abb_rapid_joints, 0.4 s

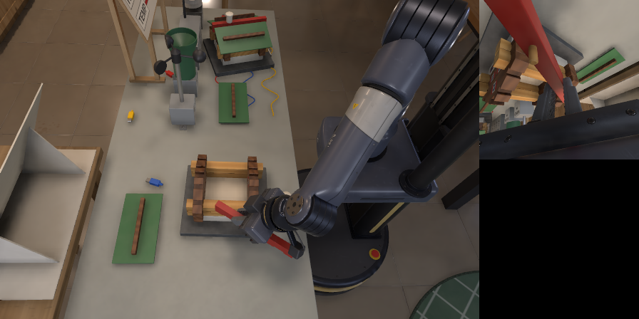R joints -53 37 90 -43 59 -68, 440 284 161, 49 -33 -81, 56 83 0, 15. Torso joints 463. Base. Camera 485 591 839, -6 -57 -82, -100 3 5
MoveAbsJ [-52.8,37.1,89.6,-43.3,59.4,-68.0], vmax, fine, tool0;
g_MoveTo 15.0;
Set_torso [463.1];
Set_base [0.0,0.0,0.0];

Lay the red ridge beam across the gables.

MoveAbsJ [-51.4,38.6,83.3,-37.3,71.8,-60.2], vmax, fine, tool0;
g_MoveTo 0.0;
Set_base [-0.1,0.0,0.0];
